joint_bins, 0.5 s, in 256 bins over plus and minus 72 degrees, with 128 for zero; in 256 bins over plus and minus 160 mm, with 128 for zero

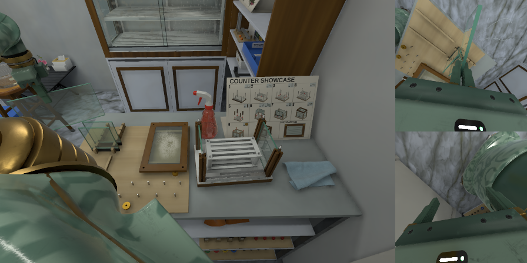R joints -38 9 -10 76 10 -39 5, -9 -253 641, 1 0 -100, -32 95 -1, 110. L joints 107 112 -90 61 122 -124 -27, 100 784 1165, 0 -1 -100, 31 95 -1, 5. Torso joints 476. Base. Camera 87 57 1516, 51 49 -71, 69 -72 0

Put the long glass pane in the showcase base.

128 128 128 127 128 129 128 255 125 127 125 157 136 128 152 0 129 128 128 128
